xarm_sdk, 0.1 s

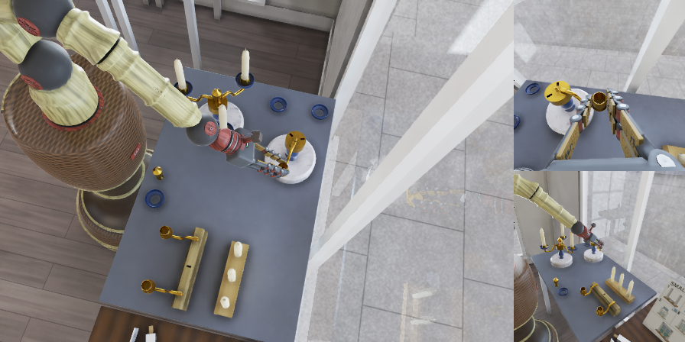R 688 66 193, 72 24 -65, 34 -94 3, 29. Camera 762 -411 1247, -11 38 -92, 92 39 5
arm.set_servo_cartesian([688.3, 66.0, 192.8, 177.1, -49.8, 22.3])
arm.set_gripper_position(187)

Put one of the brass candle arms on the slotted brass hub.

arm.set_servo_cartesian([688.1, 65.9, 191.6, 177.2, -49.8, 22.3])
arm.set_gripper_position(114)
